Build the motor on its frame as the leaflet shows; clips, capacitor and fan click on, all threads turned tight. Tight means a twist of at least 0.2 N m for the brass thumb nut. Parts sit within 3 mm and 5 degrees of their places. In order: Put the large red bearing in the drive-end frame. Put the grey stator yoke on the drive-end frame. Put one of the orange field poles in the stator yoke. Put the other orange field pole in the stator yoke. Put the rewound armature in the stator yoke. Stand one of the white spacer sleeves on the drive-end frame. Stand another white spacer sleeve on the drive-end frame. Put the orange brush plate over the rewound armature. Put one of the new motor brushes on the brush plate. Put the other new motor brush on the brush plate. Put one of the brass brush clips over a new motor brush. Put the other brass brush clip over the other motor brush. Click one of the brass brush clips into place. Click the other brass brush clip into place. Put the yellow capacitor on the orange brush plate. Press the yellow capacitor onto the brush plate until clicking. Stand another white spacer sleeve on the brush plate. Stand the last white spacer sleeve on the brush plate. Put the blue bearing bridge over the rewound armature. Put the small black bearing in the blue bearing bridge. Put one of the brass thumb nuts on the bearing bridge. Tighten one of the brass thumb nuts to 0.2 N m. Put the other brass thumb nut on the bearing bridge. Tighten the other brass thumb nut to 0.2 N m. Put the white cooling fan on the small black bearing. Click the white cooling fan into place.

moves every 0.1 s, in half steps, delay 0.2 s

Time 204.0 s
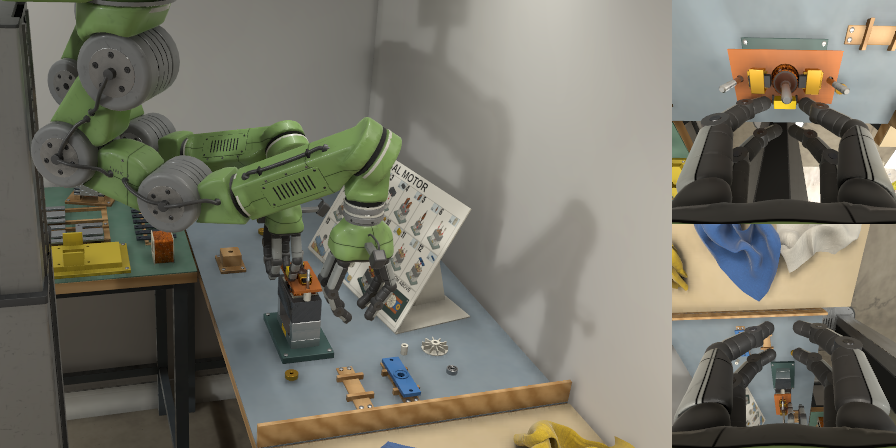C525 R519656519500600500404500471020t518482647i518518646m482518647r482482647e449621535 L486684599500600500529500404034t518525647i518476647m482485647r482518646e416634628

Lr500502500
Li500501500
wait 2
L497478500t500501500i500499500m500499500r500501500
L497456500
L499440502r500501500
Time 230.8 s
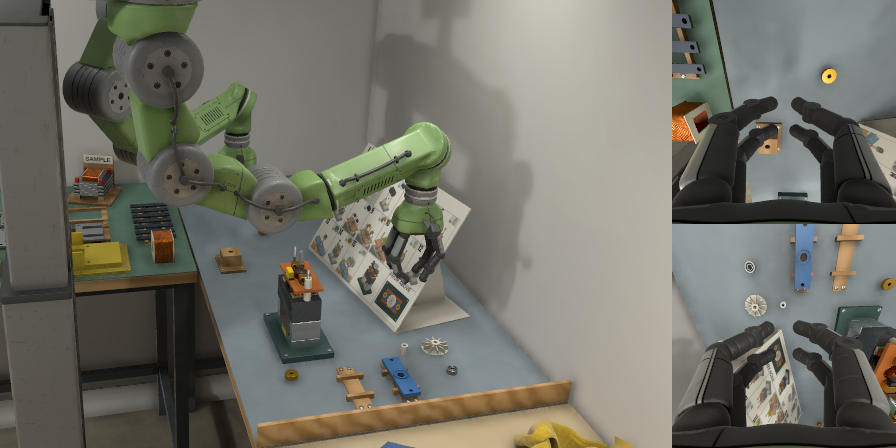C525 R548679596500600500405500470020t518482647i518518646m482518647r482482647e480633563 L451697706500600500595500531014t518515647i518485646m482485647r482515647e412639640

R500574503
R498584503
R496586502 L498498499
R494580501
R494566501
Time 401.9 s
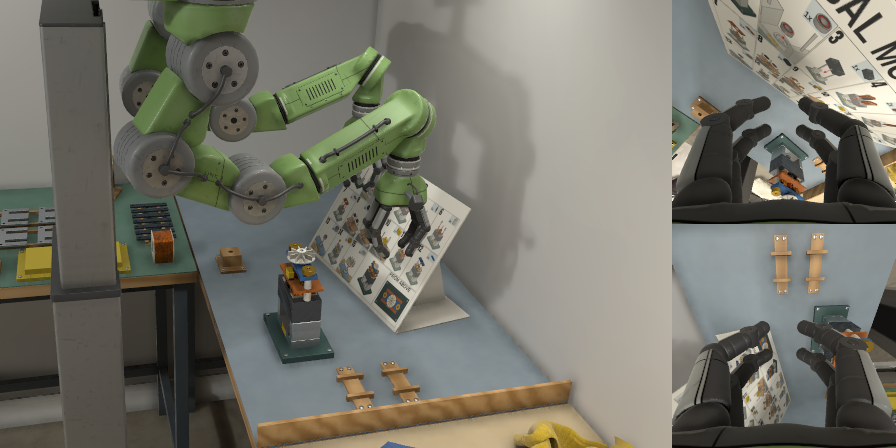C525 R539663590500600500404500470030t519477647i518523647m482523647r482477646e474625556 L525665672500600500590500456030t519523647i518477647m482477647r482523647e454624650

hold
hold
R498498499
hold
hold
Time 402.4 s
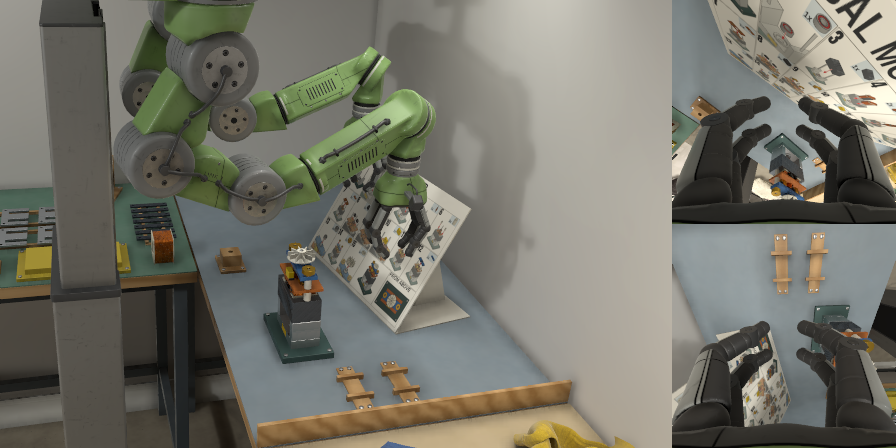C525 R539663590500600500404500470030t519477647i518523647m482523647r482477646e474625556 L525665672500600500590500456030t519523647i518477647m482477647r482523647e454624650

hold
hold
hold
hold
hold
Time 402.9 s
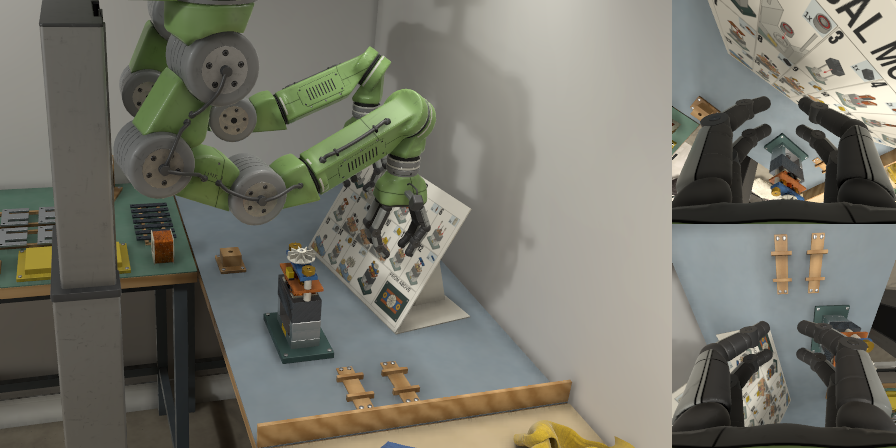C525 R539663590500600500404500470030t519477647i518523647m482523647r482477646e474625556 L525665672500600500590500456030t519523647i518477647m482477647r482523647e454624650

done
